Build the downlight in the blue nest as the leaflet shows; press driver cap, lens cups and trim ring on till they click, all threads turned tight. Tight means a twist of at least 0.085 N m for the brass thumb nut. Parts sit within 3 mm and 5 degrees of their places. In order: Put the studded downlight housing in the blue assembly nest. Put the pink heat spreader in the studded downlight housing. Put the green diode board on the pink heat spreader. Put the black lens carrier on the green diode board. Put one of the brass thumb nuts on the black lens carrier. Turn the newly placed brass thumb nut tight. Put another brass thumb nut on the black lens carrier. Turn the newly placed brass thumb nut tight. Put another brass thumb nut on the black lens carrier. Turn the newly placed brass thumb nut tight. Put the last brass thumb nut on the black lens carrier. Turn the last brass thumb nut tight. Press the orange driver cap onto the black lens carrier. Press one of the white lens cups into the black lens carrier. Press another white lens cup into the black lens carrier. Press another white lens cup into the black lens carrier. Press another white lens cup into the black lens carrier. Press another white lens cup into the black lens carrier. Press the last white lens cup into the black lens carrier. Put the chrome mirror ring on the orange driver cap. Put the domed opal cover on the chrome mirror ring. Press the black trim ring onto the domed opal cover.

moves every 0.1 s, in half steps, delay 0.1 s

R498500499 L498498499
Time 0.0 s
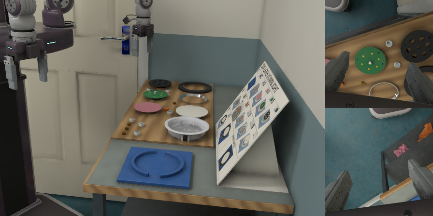C520 R401582510499600500559500581094e372462525 L481587653500600500559500581094e446471637

B503499504
B511495515
B522490529
B533486543
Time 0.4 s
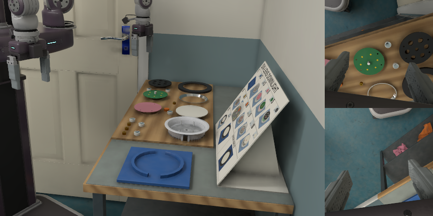C520 R406581509500600500555501583094e378462521 L479587655500600500555500584094e446471636

R504502490 B542484555
B550481565
B553479569
B556479572
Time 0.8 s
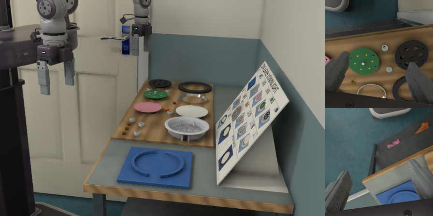C520 R433582500499600500539500592094e402462508 L478587657500600500539500592094e448471633

L497498501 B556479572
B552480567
B547482561
B538485550
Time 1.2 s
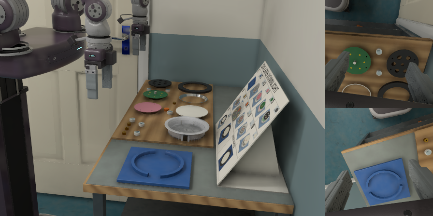C520 R464582497499600500519500598094e431462498 L476587660500600500519500598094e451471631

B528489538
B518493524
hold
hold
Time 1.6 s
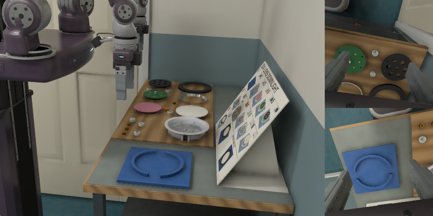C520 R475582498499600500512500599094e443462497 L474587661500600500511500599094e451471630

hold
hold
hold
hold
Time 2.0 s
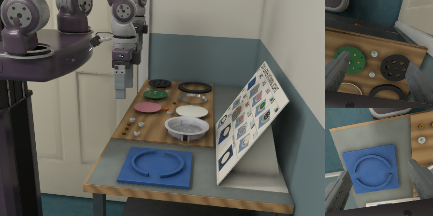C520 R474582498499600500512500599094e443462497 L474587662500600500512500599094e452471630

hold
hold
R498498496500498500500 L498498496500500500460
R500500481500490500500 L503502483500502500500
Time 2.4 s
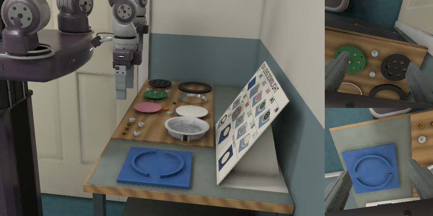C520 R474581498499600500511500599094e443462496 L474587661500600500512500599092e452471630

R507500459500478500500 L513506464500504500500
R513500430500460500500 L526512436500508500500
R517500405500444500500 L536518416501512498500
R520502388500434500500 L541522403501512498500
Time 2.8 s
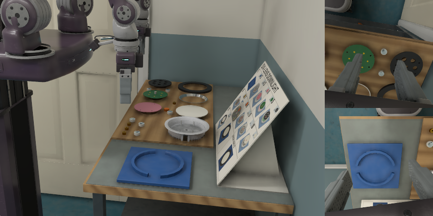C520 R477582484499600501483499598094e444463489 L480591649500600500517500598054e457471625

R521502383498432499500 L543524397500512500500
R519500382497430498500 L542524394498514499500
R520500381497430498500 L542524394498514499500
R519500382498430499500 L543524397498514499500
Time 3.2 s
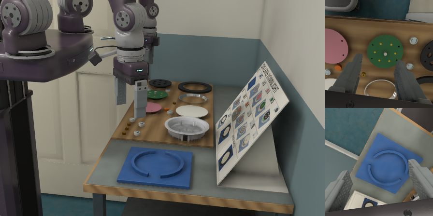C520 R482582459500600501436499577094e448467476 L489596627499600501527499596054e467474613

R520500381497430501500 L544524395497514498500
R519500387496434500500 L543524397497512498500
R516500395497438498500 L544526395498514499500
R512500420497452498500 L544524395499514497500
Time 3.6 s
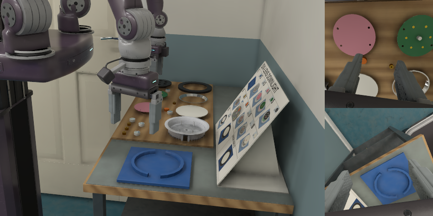C520 R486583435499600502407499536094e450473463 L499602604499600501536499593054e476479599

R508498449497468498500 L543524397497514498500
R504496474497484498500 L543524397497514498500
R500498493497496501500 L543524397497514498500
L544526395497514498500
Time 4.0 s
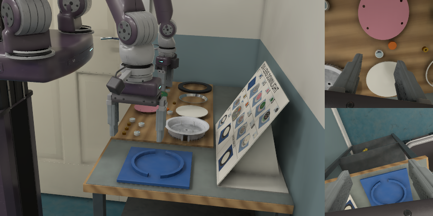C520 R487583428500600500402500522094e451475459 L509608582500600501546499589054e482485583

L546526396498512499500
L547524395498512499500
L546524396497514498500
L543522402497514498500
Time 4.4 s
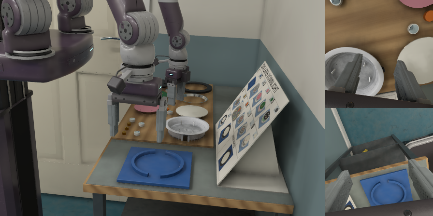C520 R487583428500600500402500522094e451475460 L519614559500600501554499584054e486495568

L538520408497512498500
L529516431498508499500
L520510456498506499500
L511504479
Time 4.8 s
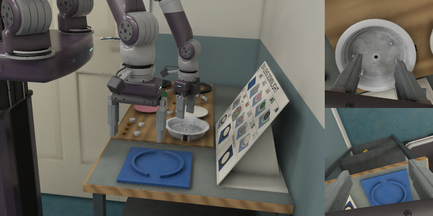C520 R487583428500600500403500522094e451475460 L525617544500600501560499580054e487503559

hold
hold
hold
hold
hold
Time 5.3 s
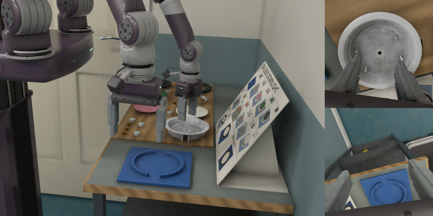C520 R487583428500600500403500522094e451475460 L526618543500600500560500580054e488503559

R498496503
R497494505 L498496503
hold
hold
hold
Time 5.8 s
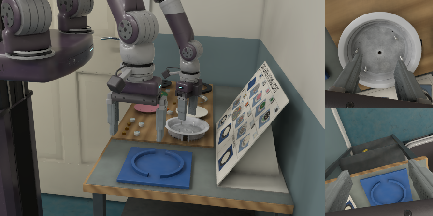C520 R487582428500600500403500522094e451474460 L526617543500600500560500580054e487503559

L499510502
L501522503
L500530504
L500534504
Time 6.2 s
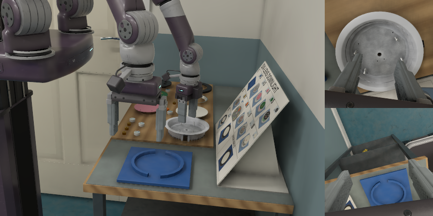C520 R487583428500600500403500522094e451474460 L526622543500600500560500580054e489507559

L498532503
L499526502
L499520502
L499514502498502499518
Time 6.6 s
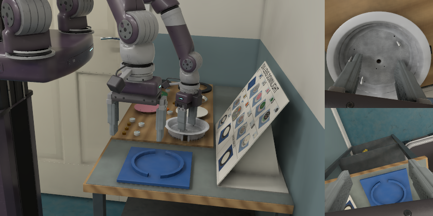C520 R487583428500600500403500522094e451474460 L526628544500600500560500580054e490512559

hold
L499500502500500500500
hold
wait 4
L499490502
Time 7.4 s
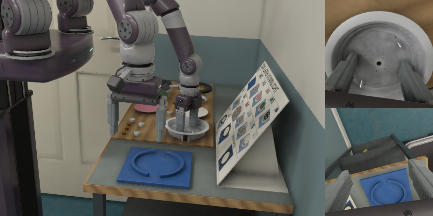C520 R487583428500600500403500522094e451475460 L526629544500600500561500580070e490513559

L497478498
L489466484
L480462464
L469468436
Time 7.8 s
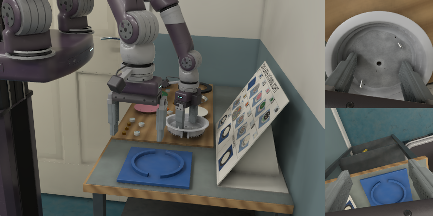C520 R487582428499600500403499522094e451474460 L524623539500600500561500580070e488508556

L459476411
L451486397
L450492391
L450496391
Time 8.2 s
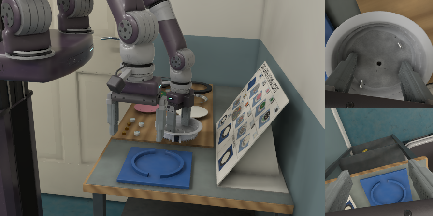C520 R487583428499600500403499522094e451474460 L515620518500600501560499580070e480507543

L452496392
L450498391
L451500394
L457502407
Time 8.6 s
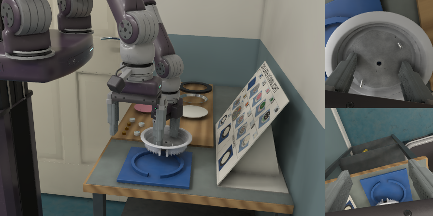C520 R487582428500600500403500522094e451474460 L504620494500600501560499580070e471514531

L466506427
L478508456
L491506480
L496502495
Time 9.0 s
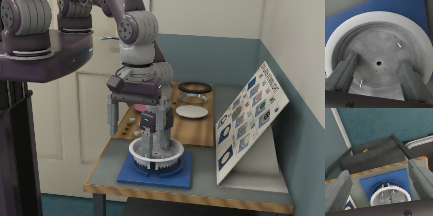C520 R487583428500600500403500522094e451474460 L500622483500600501560499580070e467520526

hold
L499498502
hold
hold
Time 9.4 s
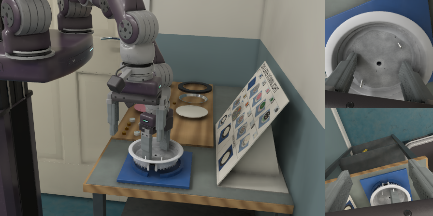C520 R487583428500600500403500522094e451474460 L500623483500600500561500580070e467520526

L504500505
L506504509
L505506508
L503506507
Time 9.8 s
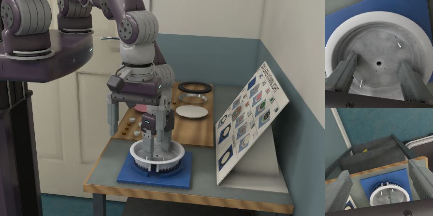C520 R487583428500600500403500522094e451474460 L501624484500600500561500580070e468522526

hold
L499498502
hold
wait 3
L496498502500498500500
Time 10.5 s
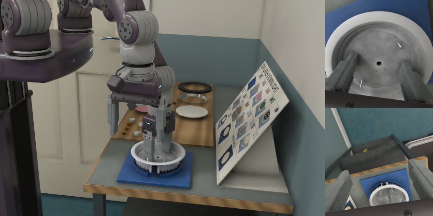C520 R487583428500600500403500522094e451474460 L501625484500600500561500580070e468522526

hold
L498498503
L498502503
L498506503
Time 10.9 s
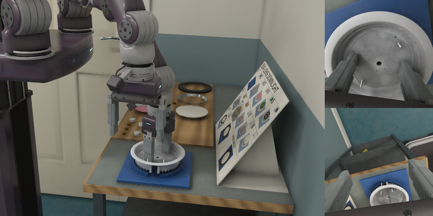C520 R487583428500600500403500522094e451474460 L501625484500600500560500580070e468523526

L499506502
L499506502
L499506502
L499506502
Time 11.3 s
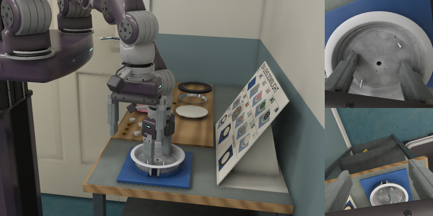C520 R487583428500600500403500522094e451474460 L501628484500600500560500580070e468525526

L498508503
L496508502
L496498502
hold
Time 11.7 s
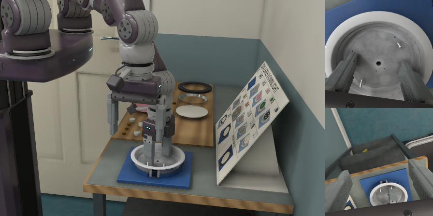C520 R487582429500600500403500522094e451475460 L501628484500600500560500580070e468526526

hold
hold
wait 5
L498496503
hold
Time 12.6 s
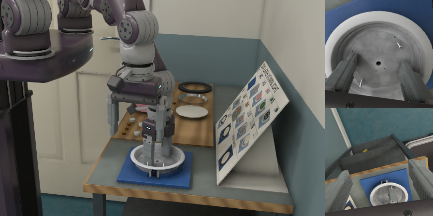C520 R487583428500600500403500522094e451474460 L501628484500600500560500580070e468525526

hold
hold
L499496502498502499490
L499494502498502499490
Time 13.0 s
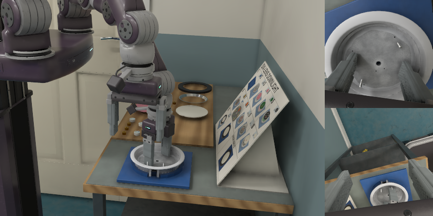C520 R487583428500600500403500522094e451474460 L501628484500600500560500580060e468525526

L498492503500500500494
L499480502
R500498504 L500468504
R498502518 L497458517500504500500
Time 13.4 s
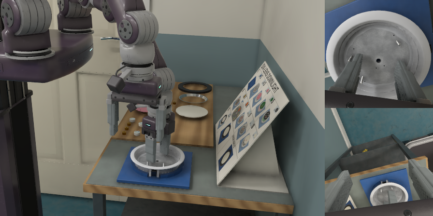C520 R487583428500600500403499522094e451474460 L501624484500600500560500580054e468521526

R496506537 L494456532500508500500
R496512566 L494466555500516500500
R498518593 L494480578502522501540
R497524611 L492490592502526501500
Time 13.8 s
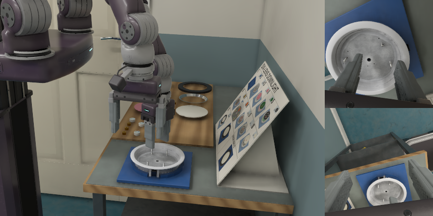C520 R487586441499600500403500522094e452473466 L500617495500600500569500573055e469508531

R496524616 L492496596500528500500
R496524616 L492496596500528500500
R497526618 L492496599503528499500
R496526620 L492496599503528499500
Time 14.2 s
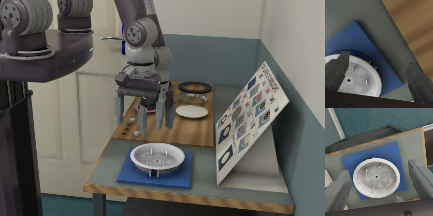C520 R487592466499600499403500522094e456473479 L499617516500600499582500557094e472499541

R495526617 L491498598502528501500
R497526618 L490498600502530501500
R497526618 L492498599503530499500
R497526618 L494498597503528499500
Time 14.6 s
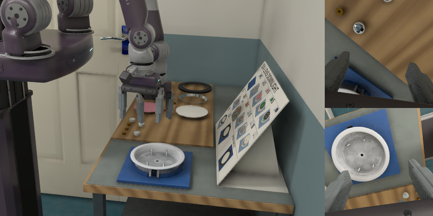C520 R487598491499600499403500522094e460476493 L497616536500600500593500537094e475494551

R496526620 L492496596500528500500
R497526618 L492496596500528500500
R497526618 L492498596503528499500
R495526617 L492498596503528499500
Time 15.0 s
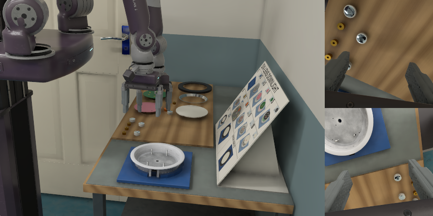C520 R486604516499600498403500522094e463481511 L496616557500600499599500517094e478490564

R495526617 L494498597502528501500
R496526620 L494498597502528501500
R497526618 L492498596502528501500
R498524617 L492496596501528498500
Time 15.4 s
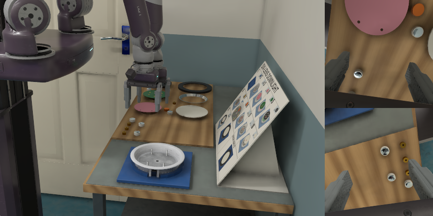C520 R486610542500600498403500522094e462489528 L494615578500600500600500495094e481489580

R496524616504498500500 L493498595501526498500
R495522610 L494500593500522500500
R496520601 L495502591500514500500
R495514591 L499506584500508500500
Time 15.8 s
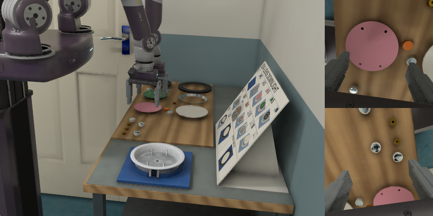C520 R486615565499600499402500522094e459498541 L493616598500600500598500480094e484488596

R495510580 L500506575
R496506559 L501504559
R497504538 L503500540
R498500518 L504498519
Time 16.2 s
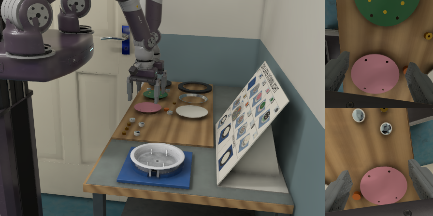C520 R485617578499600499402500522094e457503548 L492617611500600500598500478094e484490608

R500498504 Le467508496
Le466506490
Le466506490
Le468506492
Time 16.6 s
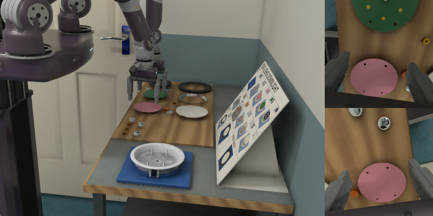C520 R485617579499600500402499522094e457504548 L493617612500600500598500478094e484490609

Le468506492
R499498497 L497498498
L496498495
R498498496 Le470506491
Le469506490
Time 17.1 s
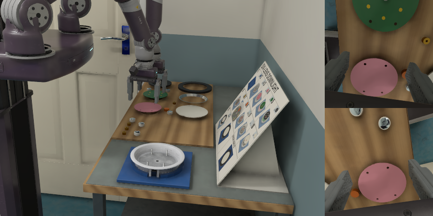C520 R485617579499600500402499522094e457503548 L493617612500600500598500478094e484490608

Le469506493
Le468506492
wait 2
R499506497500500500468 L498506499500500500468
R498516496 L498516496
R499530494 L499530494
